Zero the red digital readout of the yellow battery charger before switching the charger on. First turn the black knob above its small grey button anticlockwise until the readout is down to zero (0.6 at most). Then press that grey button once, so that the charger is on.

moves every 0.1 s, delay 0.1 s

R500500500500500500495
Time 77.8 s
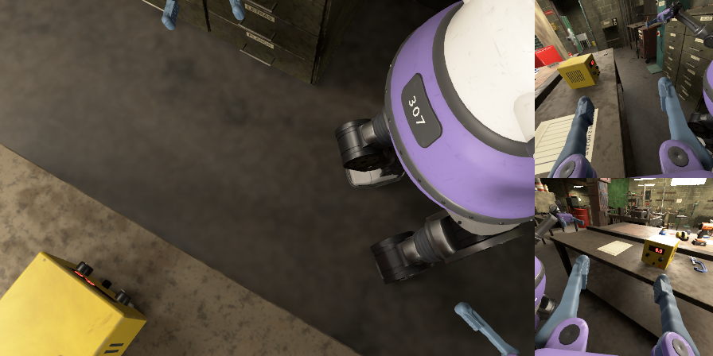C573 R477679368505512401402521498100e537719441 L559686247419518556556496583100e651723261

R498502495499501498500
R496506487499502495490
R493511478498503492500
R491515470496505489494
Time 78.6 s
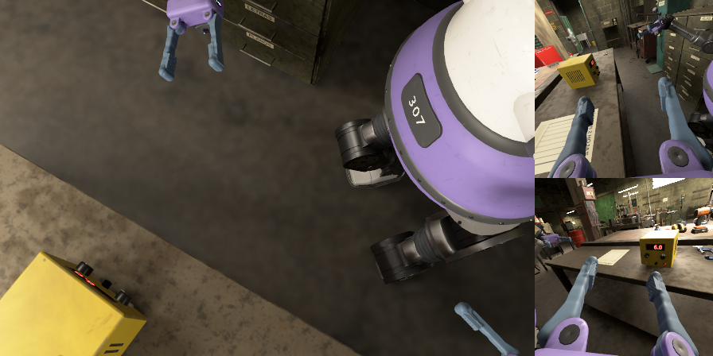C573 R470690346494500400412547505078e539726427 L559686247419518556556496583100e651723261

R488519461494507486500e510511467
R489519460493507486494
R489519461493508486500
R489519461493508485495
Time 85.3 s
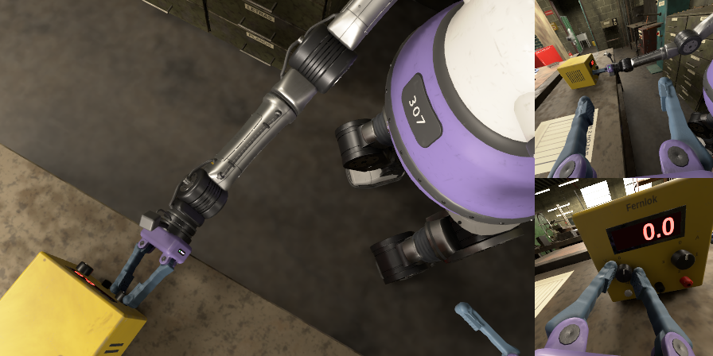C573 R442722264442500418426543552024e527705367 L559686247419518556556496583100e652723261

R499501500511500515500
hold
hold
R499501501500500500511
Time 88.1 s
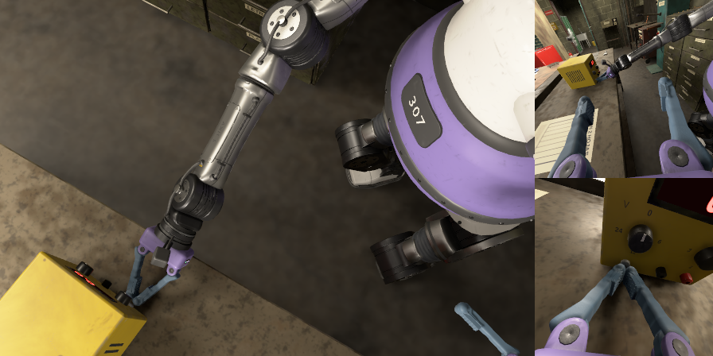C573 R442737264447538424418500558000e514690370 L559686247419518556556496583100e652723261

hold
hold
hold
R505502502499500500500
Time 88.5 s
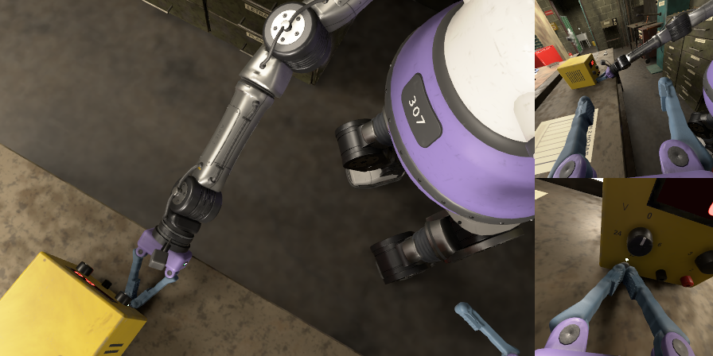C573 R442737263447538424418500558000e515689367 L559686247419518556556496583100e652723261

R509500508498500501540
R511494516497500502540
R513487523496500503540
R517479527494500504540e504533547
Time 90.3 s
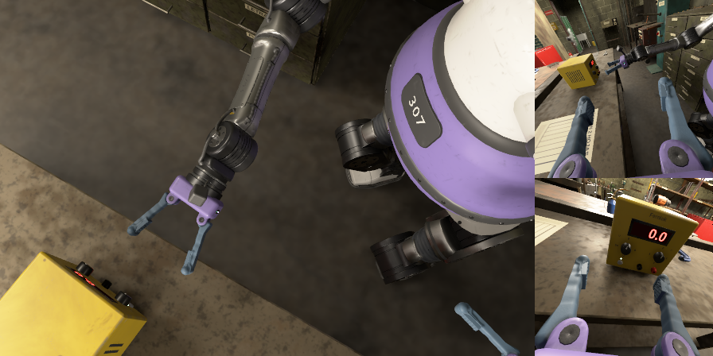C573 R455720282443521420418500558100e516710401 L559686247419518556556496583100e652723261

done
